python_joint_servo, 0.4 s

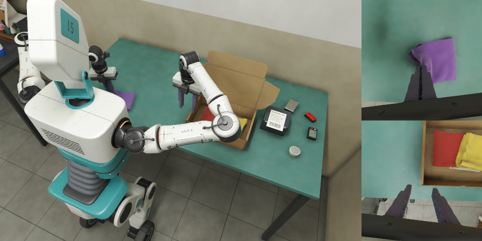R joints 135 66 -112 118 -66 99 -124, 357 -301 173, 0 0 -100, -10 -100 0, 52. L joints 108 47 -105 123 99 -75 -88, 379 145 54, 4 -11 -99, 31 -94 12, 3. Torso joints 259. Base. Camera -360 -579 1018, 58 25 -77, 40 -91 1
right.servo_j([2.350, 1.160, -1.956, 2.067, -1.149, 1.725, -2.163])
right.gripper.move(0.052)
left.servo_j([1.893, 0.820, -1.837, 2.148, 1.732, -1.309, -1.533])
left.gripper.move(0.003)
torso.move(0.259)
base.move(0.000, 0.000, 0.000)

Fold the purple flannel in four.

left.servo_j([1.912, 0.792, -1.765, 2.113, 1.794, -1.303, -1.531])
left.gripper.move(0.000)
